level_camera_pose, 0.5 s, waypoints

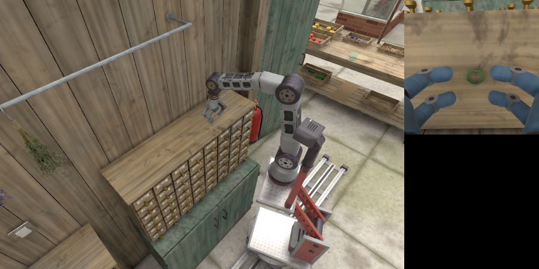R 29 974 1063, -3 100 4, -71 1 -70, 43, tips 18 -29 131, 18 29 130, -18 29 130, -18 -29 130. Camera 2368, -3 73 68, 100 4 0
R507744516497600504429501430043t500500500i500500500m500500500r500500500

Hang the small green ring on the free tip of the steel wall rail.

R505756516498600503429501430043
